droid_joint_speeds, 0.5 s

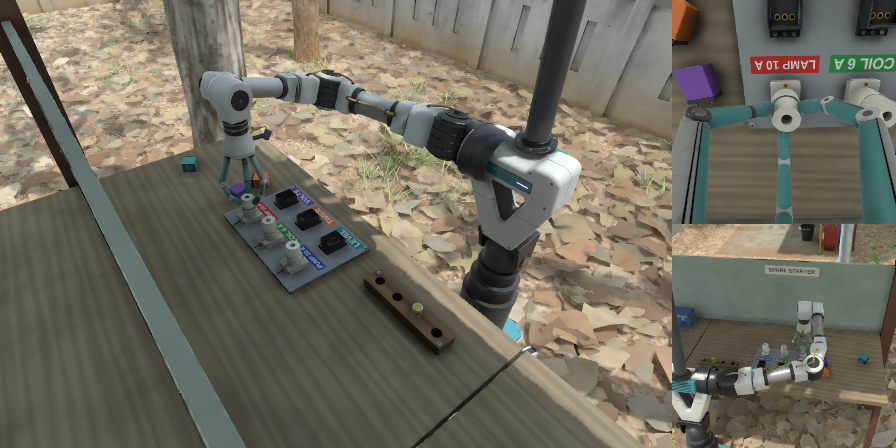R joints 112 76 -85 84 -89 105 129, 540 -489 82, 1 1 -100, 52 86 1, 29, tips 0 -18 199, 19 13 199, -18 11 199. Torso joints 205. Base. Camera 897 378 775, -46 -60 -65, -80 60 1

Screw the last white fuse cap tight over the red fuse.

[-0.02, -0.01, 0.02, -0.02, 0.00, 0.01, -0.64, 0.78, 0.000, -0.047, 0.011, 0.071, 0.029, 0.025, -0.068, 0.032, 0.025, 0.000, 0.000, 0.000, 0.000]
